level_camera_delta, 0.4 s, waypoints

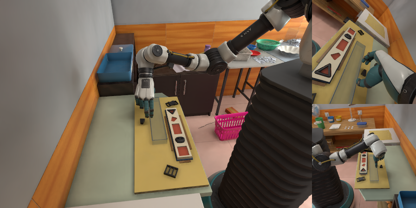R -34 451 589, 0 100 0, -4 0 -100, 58, tips 15 10 124, 24 83 125, 6 83 125, -10 40 66, -22 39 60. Base. Camera 1371, -1 58 81, 100 2 0

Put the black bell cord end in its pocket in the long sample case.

R463511484501504501493t500505500i500497500m500497500r500499500l500500500 B500500500
